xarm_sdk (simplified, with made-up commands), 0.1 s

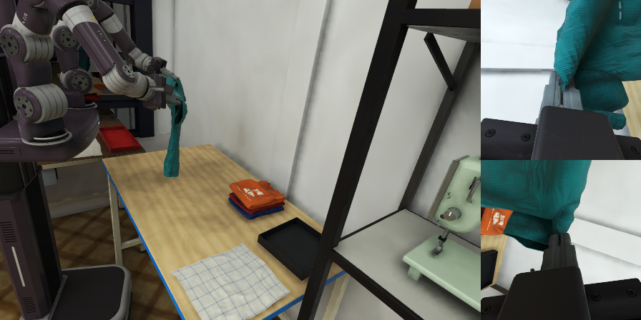R 444 -173 486, 66 65 -38, 1 49 87, 2. L 452 172 495, 78 -54 -31, -25 19 -95, 6. Base. Camera 409 -1117 711, 26 87 -41, 97 -24 11
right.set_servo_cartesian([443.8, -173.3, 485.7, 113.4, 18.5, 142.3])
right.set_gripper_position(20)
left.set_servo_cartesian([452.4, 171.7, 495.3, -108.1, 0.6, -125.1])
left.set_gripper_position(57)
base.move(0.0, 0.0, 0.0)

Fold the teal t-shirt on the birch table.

right.set_servo_cartesian([445.7, -171.9, 471.3, 113.9, 17.4, 140.4])
right.set_gripper_position(2)
left.set_servo_cartesian([479.6, 169.9, 490.8, -108.0, 0.7, -125.1])
left.set_gripper_position(31)
base.move(0.0, -0.1, 0.0)
